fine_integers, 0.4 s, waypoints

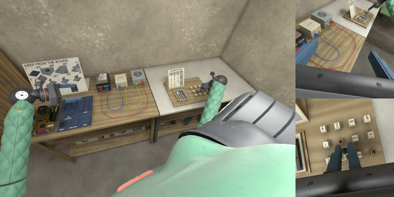R 438 -871 86, 50 -21 -84, -38 -92 0, 14. L 732 1 337, -1 -91 -42, -100 2 -1, 110. Base. Camera 122 -49 840, 51 -38 -77, -59 -81 0
43783,-87130,8648,28568,-5674,8328,1409,73188,130,33679,15016,-15342,9727,11000,0,0,0

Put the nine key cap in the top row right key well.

50397,-77690,8618,28594,-5668,8351,930,73185,121,33659,15017,-15348,9731,11000,0,-7,-2
